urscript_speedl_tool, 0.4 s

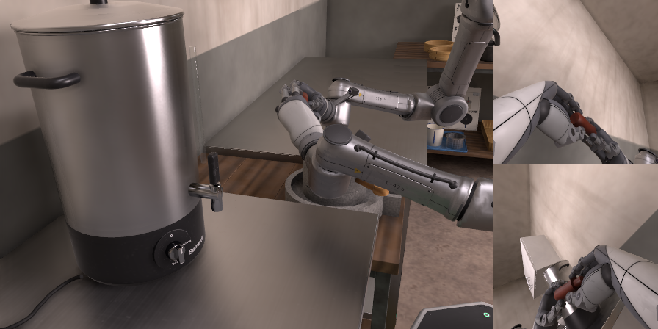R 118 303 1010, -19 -16 -97, -80 -55 25, 22, tips 15 30 134, 26 70 136, 6 68 135, -11 47 60. L 109 294 951, 13 9 99, 63 76 -15, 20, tips 15 -31 134, 26 -69 136, 7 -67 134, -11 -44 65. Base. Camera 1366, -2 42 91, 100 5 0

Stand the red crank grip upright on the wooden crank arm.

speedl(in_tool([-0.001, 0.002, -0.016, 0.00, 0.00, 0.00]), a=5) # right
rq_move(163) # right
set_thumb([-0.004, -0.024, 0.000]) # right
set_index([0.001, 0.025, -0.002]) # right
set_middle([0.000, 0.032, -0.002]) # right
set_ring([0.000, -0.004, 0.012]) # right
speedl(in_tool([0.002, 0.000, -0.016, 0.00, 0.00, 0.00]), a=5) # left
rq_move(241) # left
set_thumb([0.000, 0.000, 0.000]) # left
set_index([0.000, 0.000, 0.000]) # left
set_middle([0.000, 0.000, 0.000]) # left
set_ring([0.000, -0.005, -0.010]) # left
set_base([0.000, 0.000, 0.000])
